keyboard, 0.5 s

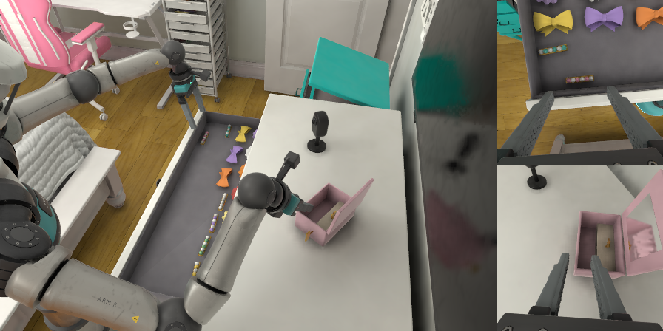R 118 708 562, 47 74 47, 72 -1 -70, 32. L -173 796 992, 21 98 -6, -23 -1 -97, 80. Camera 891, -1 72 69, 100 1 0

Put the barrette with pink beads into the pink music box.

R> d3 r1 w5 k1 j1 L> f7 w1 i1 j1
